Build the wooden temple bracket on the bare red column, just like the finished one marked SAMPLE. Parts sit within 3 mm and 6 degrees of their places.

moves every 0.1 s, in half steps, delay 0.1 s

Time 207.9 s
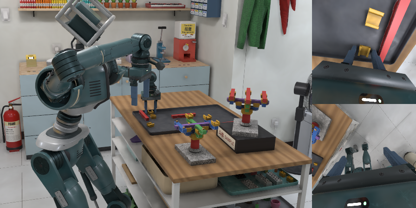C517 R487603605500600500468500405110e432561554 L494683810499600500403500476045e422613799

hold
hold
L500500500498500498481
hold
L500500500500500500500
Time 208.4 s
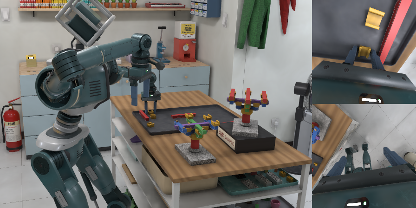C517 R487603605500600500468500405110e432561554 L495684810500600500403500476036e422613799

hold
hold
hold
L500486500500500500495
L500472496
L504458478
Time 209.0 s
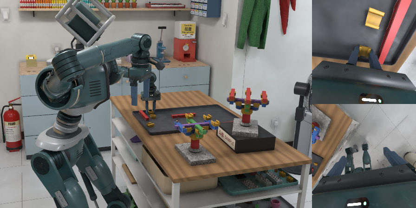C517 R487603605500600500468500405110e432561554 L495683810500600500403500476030e422613799

L509448458e498496500
L515450434
L519460414
L522468404500498502500e530498509
L522472402e538502509
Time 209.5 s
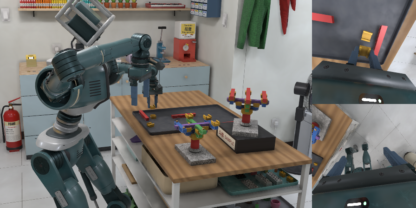C517 R487603605500600500468500405110e432561554 L498670796500600500403501476030e423610799

L522472402e544496511
L522474402498498500500e554490511
L522474402e566488509
L522474402e574486507
L524474400e586482503
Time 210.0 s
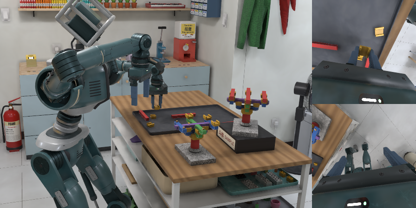C517 R487603605500600500468500405110e432561554 L504663769500600500403500474030e437609802

L524474400
L522474402498498500500
L522474402
L522474402500498500500
L522474402
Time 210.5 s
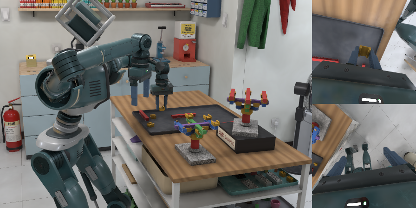C517 R487603605501600500468500405110e432561554 L510655741500600500404500473030e464600800

L524472402498498500500
L524472400
L522474400e589448429
L522474402500498500500
L524472402
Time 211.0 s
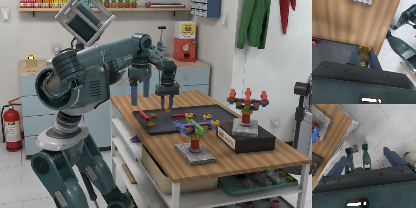C517 R487603605500600500468500405110e432561554 L516648714500600500404500472030e493586784

L522474402
L522474402498498498500
L522476402
L522480404e538474409
L522488410e529478412
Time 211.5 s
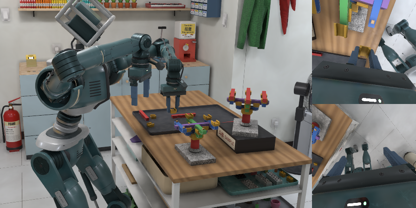C517 R487603605500600500468500405110e432561554 L522641686500600500405500470030e510577759

L515502432
L509516458
L506518482
L502516496
L500510500
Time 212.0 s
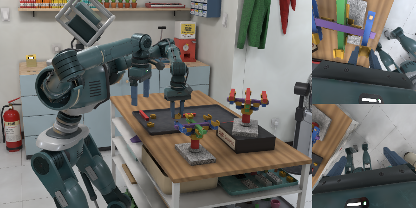C517 R487603605500600500468500405110e432561554 L526642670500600500405500470030e515575744

hold
hold
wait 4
L500504504500498500500
L502506506
L502506504
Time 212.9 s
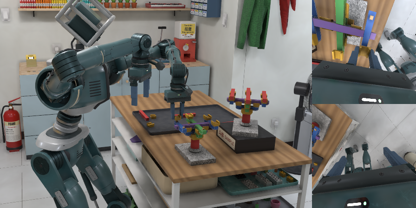C517 R487603604500600500468500405110e432561554 L526644671501600500405500470030e515576744

L500506500
L500508500
L500508500
L500508500
L500508500
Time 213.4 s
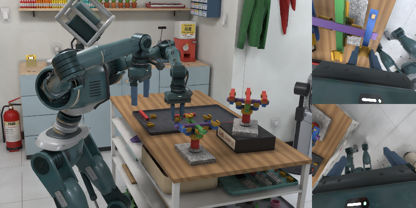C517 R487603605500600500468500405110e432561554 L526646671500600500405500469030e516577744

L500506498
L500504498500498500500
hold
hold
hold
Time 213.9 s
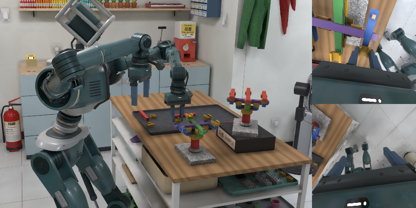C517 R487603605500600500468500405110e432561554 L526647671500600500405500468030e516578744

L500500500500500500510
hold
hold
hold
L500492500
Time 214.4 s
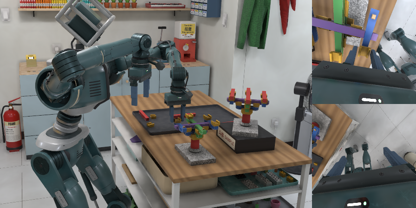C517 R487603605500600500468500405110e432561554 L526647671500600500405500468040e516578744

L500480500
L500470508500498500500
L496464522500496500500
L489472546500488500505
L483494574500478500500e473496572
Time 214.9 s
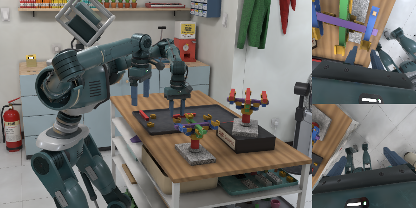C517 R487603604500600500468500405110e432561554 L525640674501600500406500466040e515576747

L478514592500470502500e465506587
L478522596500466502500
L478526596500466500500
L478530598500466500500
L478530598502466500500
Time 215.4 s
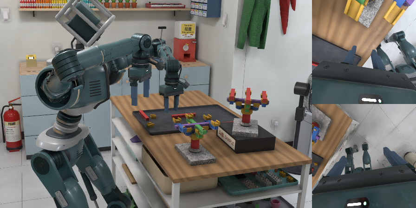C517 R487603604500600500468500405110e432561554 L520645700501600499420500440045e504579770

L478528598502466502500
L478528598500466502500
L476530598500464500500
L476530598502464500500
L478528598502466500500
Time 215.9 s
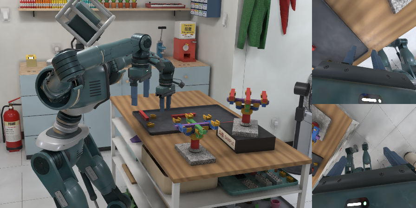C517 R487603605500600500468500405110e432561554 L513653727500600499445499416045e482592792

L478528596500466500500
L478530596500466502500e396550526
L478528598502466502500e398552516
L478528598502466500500
L478530598502466500500
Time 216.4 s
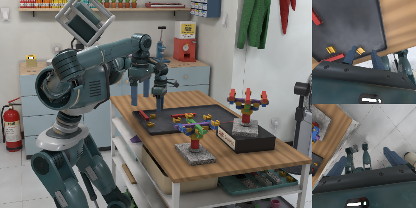C517 R487603605500600500468500405110e432561554 L507661754500600499475499403045e452606802

L478530598500466500500e414524495
L478528596500466500500e424522491
L478530596502466500500e438516489
L481536588502468500500e452512489
L483540576502472500500e466512489
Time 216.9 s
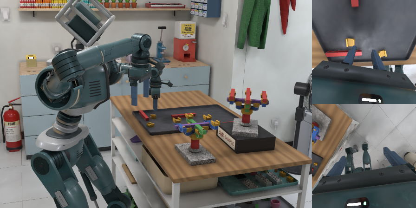C517 R487603605500600500468500405110e432561554 L501669781500600499508499400045e430613800

L487538552500482500500
L496530526500492500500
L498520510
hold
hold
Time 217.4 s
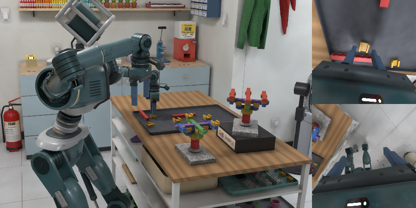C517 R487603605500600500468500405110e432561554 L499677790500600499520500402045e425614799

hold
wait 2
L502506498502498500500
L502514498
L502522500
L502526500
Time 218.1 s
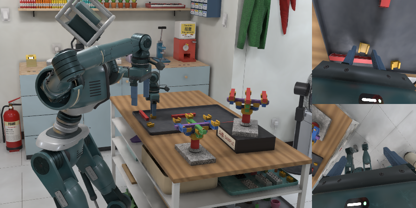C517 R487603605500600500468500405110e432561554 L499679790500600500521500402045e425614799

L500522500500500498500
L500514500
L500508500
hold
hold
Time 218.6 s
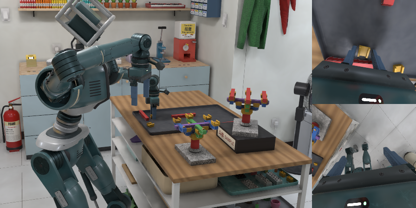C517 R487603605500600500468500405110e432561554 L499684790501600500521500402045e426614799

L500500500500500500481
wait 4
L500500500500500500495
hold
hold
L500486500e498504498
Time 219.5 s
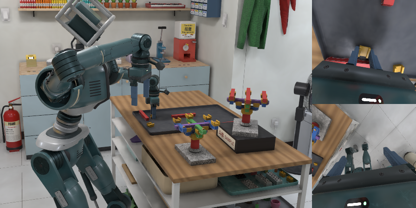C517 R487603605500600500468500405110e432561554 L499684790501600500521500402030e426614799

L500470496500502500500e496504498
L504454478500506500500e504496502
L509444458500512502500e514490506
L517444432500520502500e532486511
L521452414500528500500e548488511
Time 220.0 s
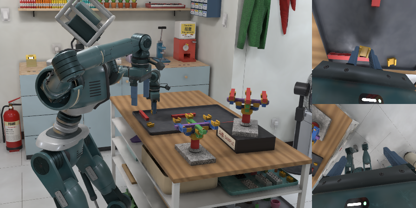C517 R487603605500600500468500405110e432561554 L500674785500600501516501401030e427614799

L522460406500530500500e558488511
L524462404500530500500e574482509
L524466402500530500500e582478507
L524466402498530500500
L524464404498530500500
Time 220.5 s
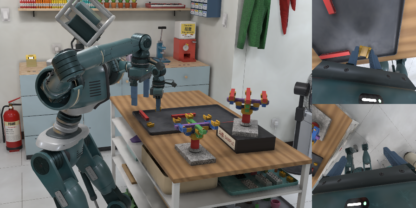C517 R487603605500600500468500405110e432561554 L506663760501600501488502401030e445609802

L524464402498530500500
L524466402500530500500
L524466402500530500500
L524464402498530500500
L524464404498530500500
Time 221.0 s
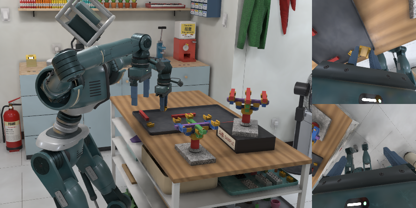C517 R487603605500600500468500405110e432561554 L513653733501600501460502409030e474595797

L524464404498530500500e589442431
L524466402500530500500e583440423
L524466402500528500500e573446419
L524468400498530500500
L524472400498530500500
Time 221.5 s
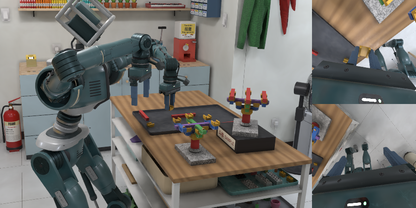C517 R487603604500600500468500405110e432561554 L519643706501600501435501424030e499580777

L524476400498530500500
L524478400500530500500
L524482400500530500500e536478403
L524488398498530498500e530486400
L526494398498530498500e524494402
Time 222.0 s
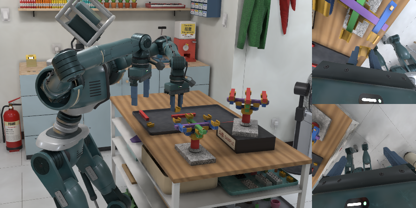C517 R487603605500600500468500405110e432561554 L526637678500600501416500446030e512572750

L526504402498528500500
L524512408498526500500
L517522434500518498500
L511526462500510498500
L506524484
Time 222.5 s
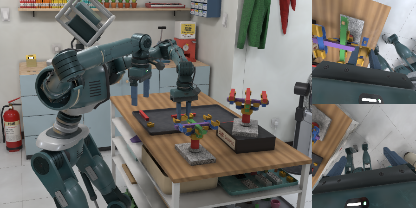C517 R487603604500600500468500405110e432561554 L532638653500600501405500468030e517574726

L502518496
L500510500
hold
hold
hold
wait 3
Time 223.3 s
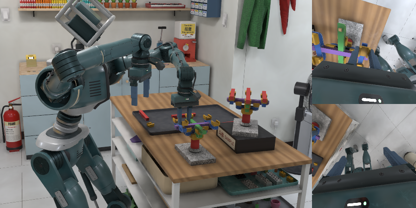C517 R487603605500600500468500405110e432561554 L533642651501600500405501469030e518577723

L500504500
L500508500
L500508500
L500506500
L500508500
L500508500
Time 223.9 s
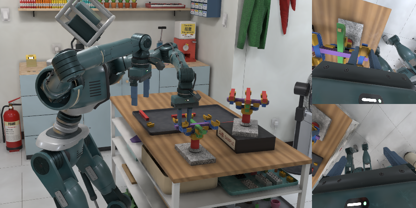C517 R487603605500600500468500405110e432561554 L533644651501600500405501469030e518577723

L500510500
L500512500
L500510500
hold
L500502500
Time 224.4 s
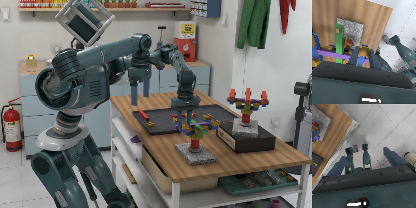C517 R487603605500600500468500405110e432561554 L533647651500600500405501469030e518579723

hold
hold
L500500500500498500510
hold
hold
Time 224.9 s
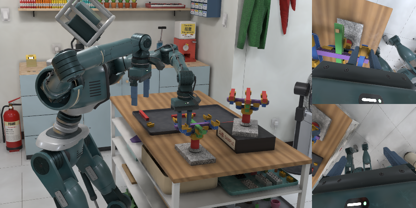C517 R487603605500600500468500405110e432561554 L533647651501600500405501469030e518579723

hold
L500498500
L500488500
L500474502498502500500e496482504
L496458516500504500500
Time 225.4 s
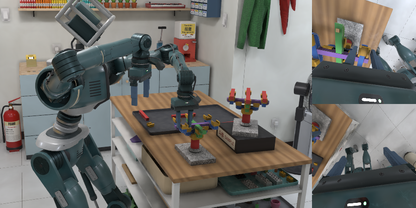C517 R487603605500600500468500405110e432561554 L533646650501600500405501469040e518579723

L487452534500508500505
L479464562500518500500
L471482586500528500500
L466500597500530502500e484502596
L464514599502532502500e478506598
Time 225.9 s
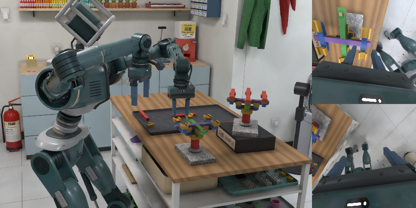C517 R487603604500600500468500405110e432561554 L528636663501600499402501482045e516574738

L466524597502532500500e472514598
L466528595500532500500
L466534595502532502500
L466538595502532502500
L466540593502530502500
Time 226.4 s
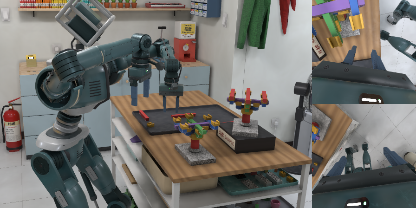C517 R487603605500600500468500405110e432561554 L519643690500600499401501513045e508579764

L466540593502530500500
L468540591500532500500
L468542591500532502500
L466542591502532500500
L466542593502532500500
